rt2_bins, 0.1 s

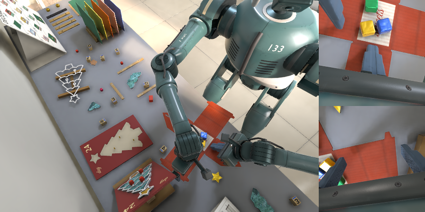R 523 56 33, -2 4 -100, 100 7 -2, 110. L 397 86 17, 6 -62 -78, -100 -8 -1, 0. Base. Camera 713 161 816, -33 -38 -86, -69 73 -6

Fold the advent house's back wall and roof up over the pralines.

0 128 128 128 127 128 128 1 128 128 128 128 128 128 250 128 128 128
